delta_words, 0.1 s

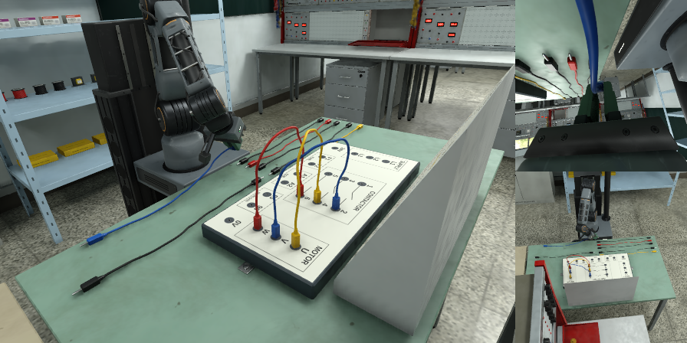R -84 356 873, 25 77 58, -92 0 39, 12. Base. Camera 431, -2 46 89, 100 5 0

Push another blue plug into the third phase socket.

R right 28 up 8 away 23 tipnear 6 ccw 6 tipleft 2 close 12 B500500500
